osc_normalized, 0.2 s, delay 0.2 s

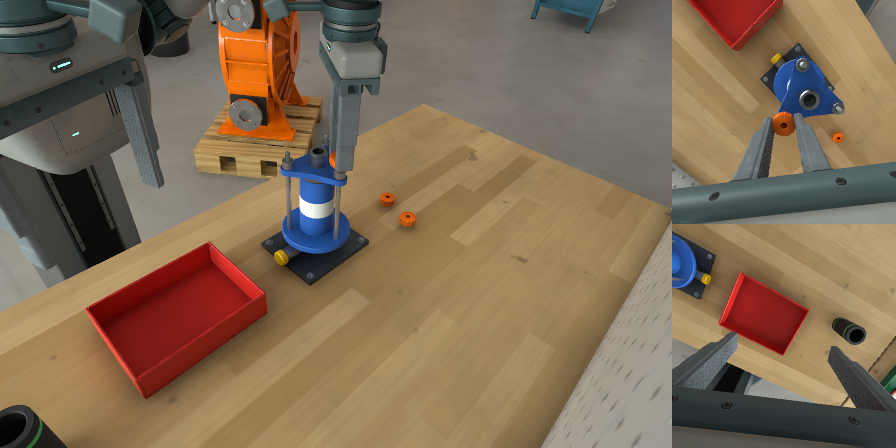R 457 -271 259, 0 0 -100, 0 -100 0, 128. L 600 6 216, 0 0 -100, -60 80 0, 29. Camera 797 -474 541, -28 69 -66, 91 42 5

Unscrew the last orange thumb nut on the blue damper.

[0.000, 0.000, 0.000, 0.000, 0.000, 0.000, -1.00, 0.000, 0.000, 0.000, 0.000, 0.000, 0.009, 0.37]
